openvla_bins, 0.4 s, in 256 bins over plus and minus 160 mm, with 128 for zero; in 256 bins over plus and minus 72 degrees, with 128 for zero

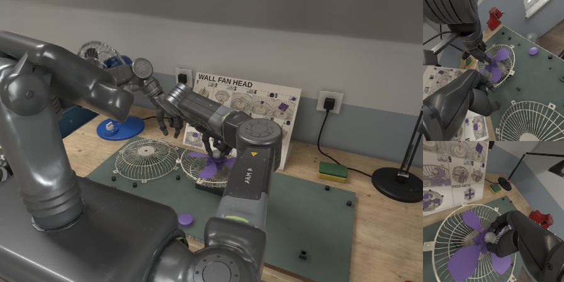R 18 34 970, 1 83 56, 100 -3 3, 21, tips 13 27 125, 24 64 125, 6 62 125, -10 43 56, -22 42 51. L -136 -26 1022, 1 84 55, -91 -22 35, 11, tips 15 -28 124, 15 -66 126, 6 -44 74, -10 -40 66, -22 -39 59. Base. Camera 714, -1 -83 -55

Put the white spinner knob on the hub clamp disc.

129 127 129 128 87 101 70 126 120 129 129 133 129 128 132 129 128 128 128 128 128 128 129 128 128 128 128 128 30 128 128 128 128 128 128 128 128 128 128 128 128 128 128 128 128 128 128
